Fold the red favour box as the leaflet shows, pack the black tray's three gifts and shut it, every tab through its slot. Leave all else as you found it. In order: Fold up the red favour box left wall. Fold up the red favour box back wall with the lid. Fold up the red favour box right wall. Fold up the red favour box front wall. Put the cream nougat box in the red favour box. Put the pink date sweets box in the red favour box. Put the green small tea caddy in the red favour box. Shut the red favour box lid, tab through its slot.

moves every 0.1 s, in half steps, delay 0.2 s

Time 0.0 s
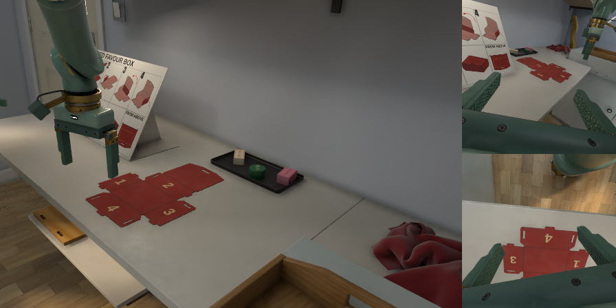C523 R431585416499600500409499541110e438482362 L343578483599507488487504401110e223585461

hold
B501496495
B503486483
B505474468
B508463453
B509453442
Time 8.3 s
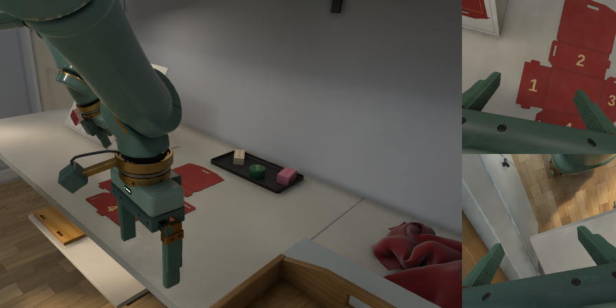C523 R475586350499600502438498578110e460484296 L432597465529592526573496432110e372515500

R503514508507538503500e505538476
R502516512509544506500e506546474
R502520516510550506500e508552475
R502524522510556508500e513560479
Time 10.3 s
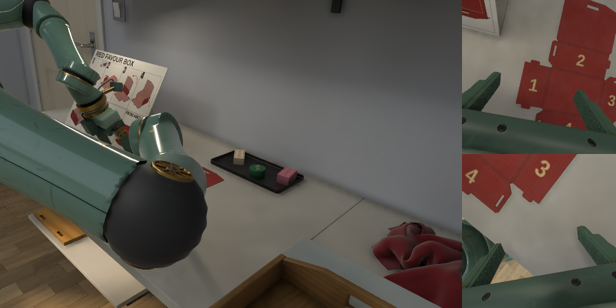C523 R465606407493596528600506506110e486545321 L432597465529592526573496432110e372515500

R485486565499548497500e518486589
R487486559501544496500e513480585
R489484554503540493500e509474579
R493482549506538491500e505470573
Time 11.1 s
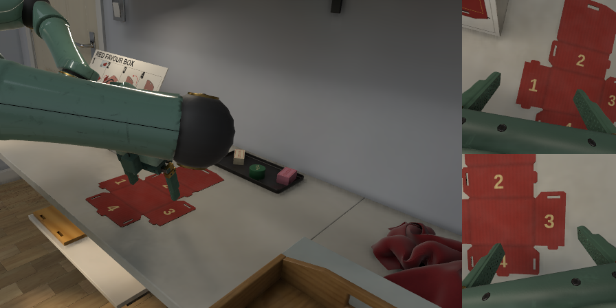C523 R461601431518594529584501445110e491536356 L432597465529592526573496432110e372514500

R500486522507518492500e495478535
R500488515507514494500e494482526
R500492511503510497500e498488516 L499500497
R500496506503504499500e498494510
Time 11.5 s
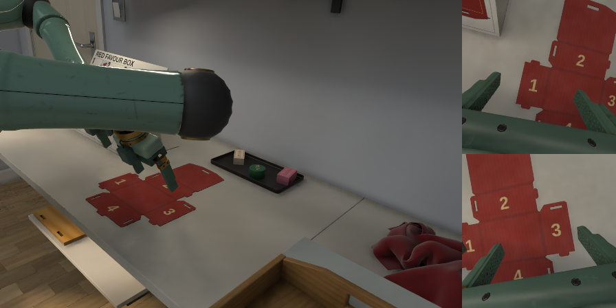C523 R461598436528591531575500433110e489531364 L432597465529592526573496432110e372515500

hold
R500498500500500500500
hold
hold
R499506502500490500485 L500506500500500500495
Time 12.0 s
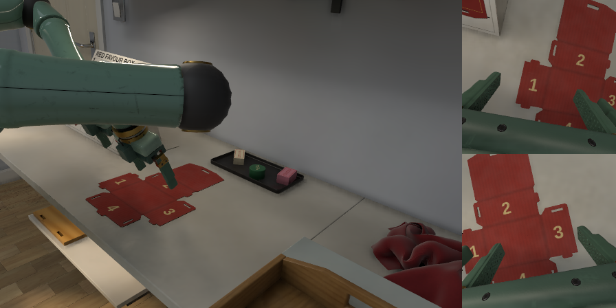C523 R461598437529591531573500432110e489531365 L432597465529592526573496432110e373515500

R498512506501478498464 L498514499500500500489
R498516510501470498500 L497520497
R499518513502466501473 L499520497501500498493
R498518510502466501500 L499520497
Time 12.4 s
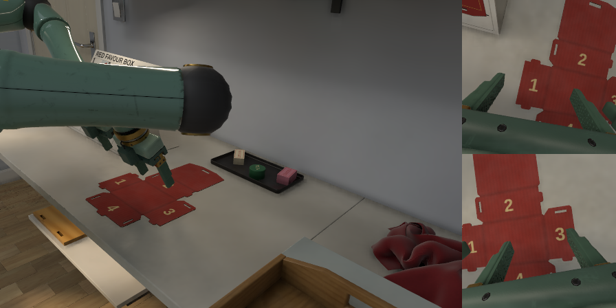C523 R461601439524590536584500446059e490532363 L432601465529592526573496432092e373517500

R498518510502466501479 L497522497500502500494
R498518510502464501500 L497522497
R498520510501464498479 L497522497500500500493
R498520510501466498500 L499522497
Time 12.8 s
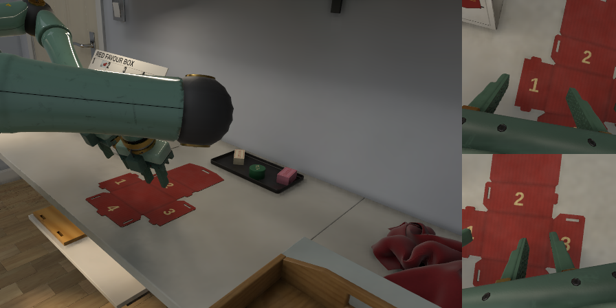C523 R461604441514590541594500467032e490535360 L431605464530592525573496431086e374520500

R498520510502466501489 L499522497500500500497
R498526506502472501500 L499530497
R499534504502482501500e497512501 L498536499
R499534502500490500500 L498534499
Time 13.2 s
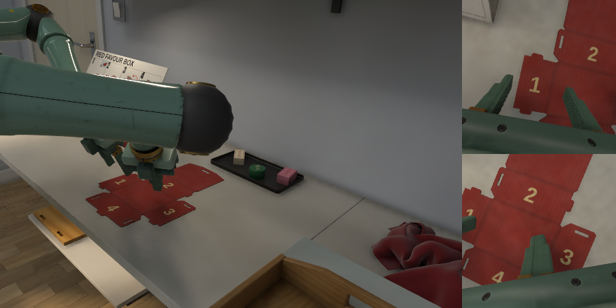C523 R461610443504590544600500491000e490537358 L431611464529592526573496432076e375525499

R498528499 L498526499
R498524499 L498522499
R498522499 L500518500
R500514500
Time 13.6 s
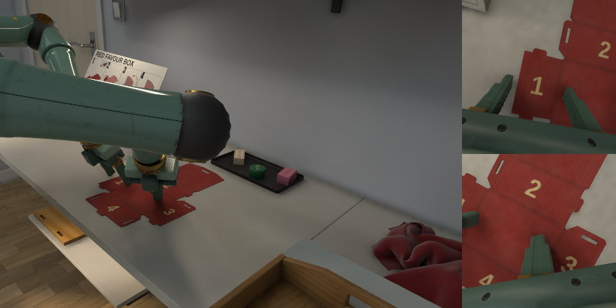C523 R460616444502590544600500496000e489540359 L431617464529592526573496432076e376529498

L500508500500502500500
hold
L500508500498500499500
hold
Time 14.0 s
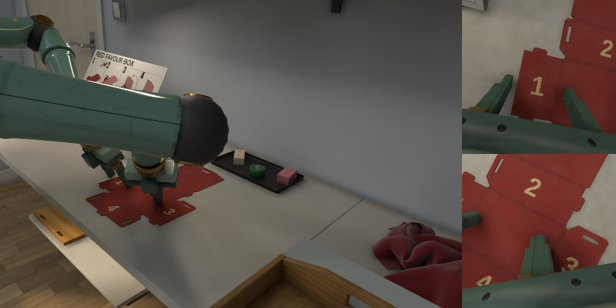C523 R460616444502590545600499496000e489540359 L431618464529592527572497431076e377530498

L505506498
R500510500 L510504496
L514504493
L514504493
L509500495
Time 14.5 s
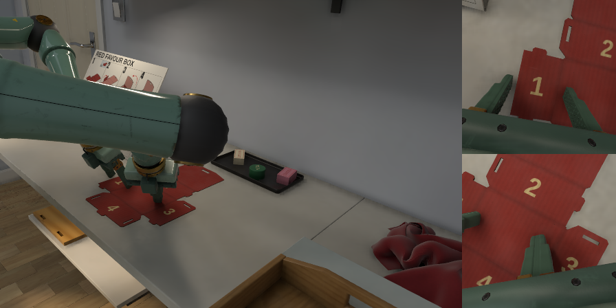C523 R460616444502590544600499496000e489540359 L432618463529592527573497431077e378530497

L506494496
L509486495
L509478493
L513468490e506476496
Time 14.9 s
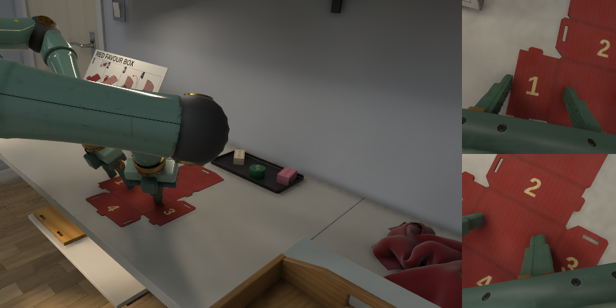C523 R460616444502590544600499496000e489540359 L432617463529592527573497432077e378529497

L513468488
L499504502
L484540517
L492534510
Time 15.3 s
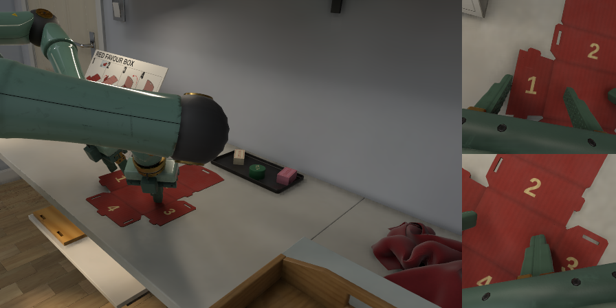C523 R461616444503590544600499496000e489540359 L433612462529592527573497431077e378526497

L507508492
L514488486
L510476491
L514466486
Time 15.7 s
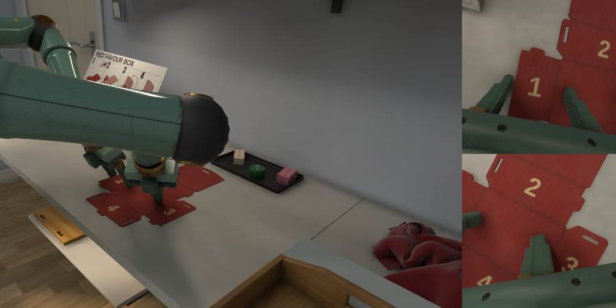C523 R461616444502590544600499496000e489540359 L433617463529592526573496431077e378529497

L519462480499502497494
L522464477
L525472476498502499477
L515498489497500501500
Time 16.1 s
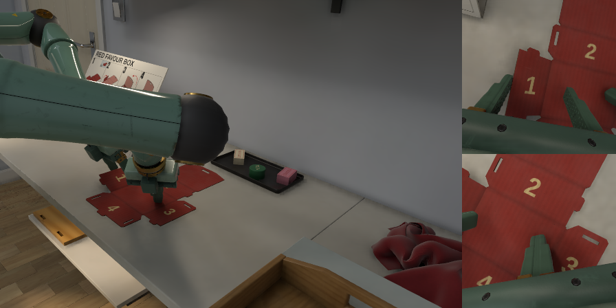C523 R461616444503590544600499495000e489540359 L435610461529592527573497431072e380524495

L505524498497500503475
L499538502499502504500e507520494
R498510499 L497540503499502504491e503520497
L499534504
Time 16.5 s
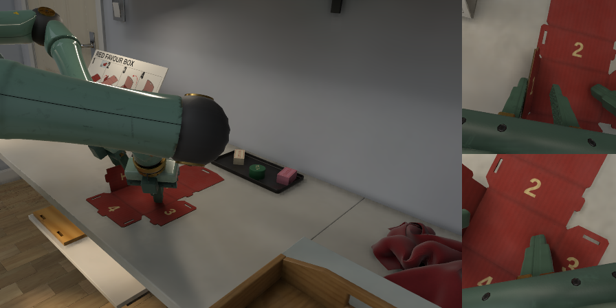C523 R461616444503590544600499496000e489540359 L437612458527593526572498431025e383526494

L499526502
L500514500
hold
hold
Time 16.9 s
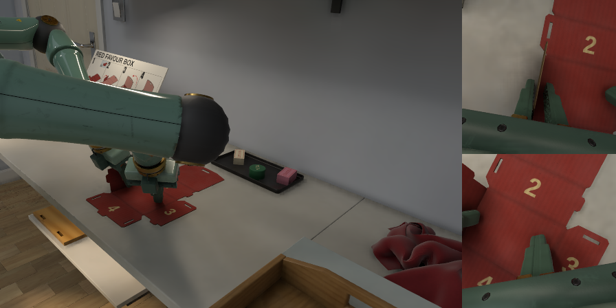C523 R461616444503590544600499496000e489540359 L437618459527593525572498431016e383530493

L500502500499500502484
hold
hold
hold
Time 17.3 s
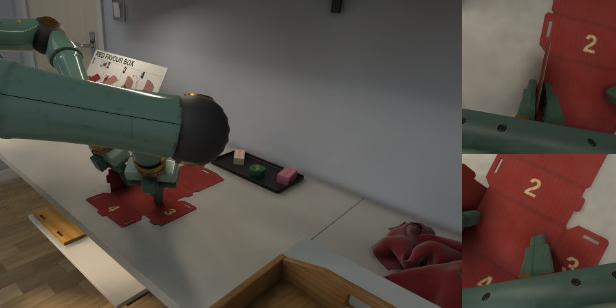C523 R461616444503590544600499496000e489540359 L437618459526593525572498431002e383530493

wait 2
R501494496502490501500
R506478496506478502500 L500500500500500500500
R523462503510472502500 L498498499506500496500
R539458511512470503500 L496494499510498491500
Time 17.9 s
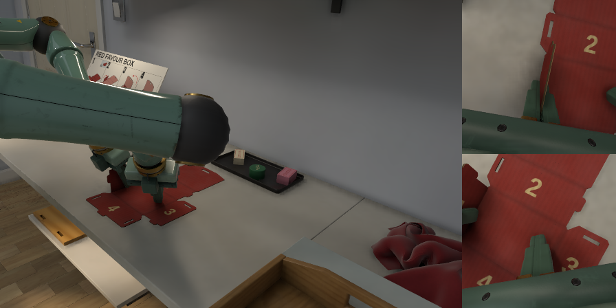C523 R461615443500589545600500501000e490539356 L437618459526593525573498431001e383530493

R552458521516468504500 L495492496511496489500
R560462528519468506500 L495490496514494486500
R563466532519470506500 L493490495516492487500
R560472533519470506500 L492490493515490489500
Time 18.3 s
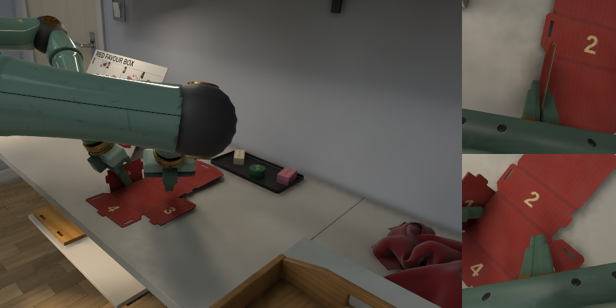C523 R470607447486584553597501525000e491534351 L436616458532589532574498433001e385529491

R548492541519470507500 L492492493513490490500
R538516550519468507500 L492494493510488491500
R531532556518468509500 L491498494507488494500
R528540554516470509500 L493498495506490496500
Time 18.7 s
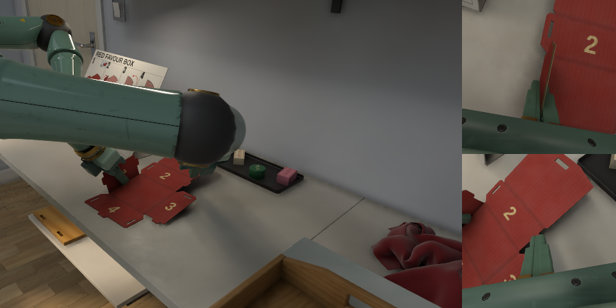C523 R482603455469575558589501546000e490542356 L435614457536583543579498438001e390528486

R521536545513476505500 L495498496505490498500
R514526534511482504500 L495498496503492499500
R506512517
R500504506 L499500497
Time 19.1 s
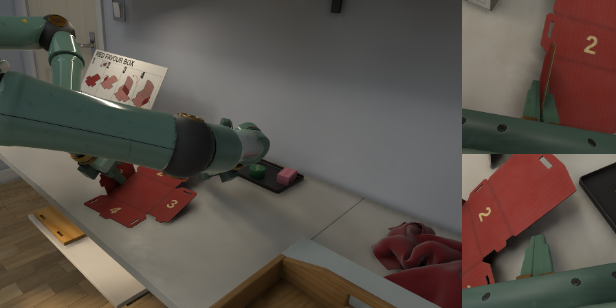C523 R488610466452566558577501563000e481552376 L434614456534580549583499445001e393528483

R500500500501500498500
hold
hold
R484502513500498500500
